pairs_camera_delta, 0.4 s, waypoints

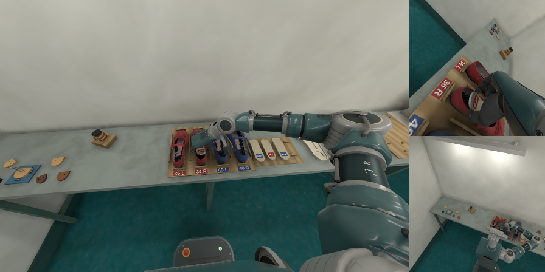R -15 72 644, 0 53 85, -99 9 -6, 26, tips 15 19 124, 15 75 125, 6 45 63, -10 42 56, -22 42 51. Base. Head -5 50. Camera 617, 0 -64 -77

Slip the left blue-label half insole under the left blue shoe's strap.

position x=+15 y=-23 z=-20 rotation rx=+4.8 ry=+9.5 rz=-8.6 grip=+25 thumb thumb_x=+0 thumb_y=-20 thumb_z=+0 index index_x=+0 index_y=+19 index_z=+0 middle middle_x=+0 middle_y=-2 middle_z=+8 ring ring_x=+0 ring_y=-3 ring_z=+5 little little_x=+0 little_y=-3 little_z=+5 | base forward=+0 left=+0 turn_left=+0.0 | head pan=-0.1 tilt=+0.0
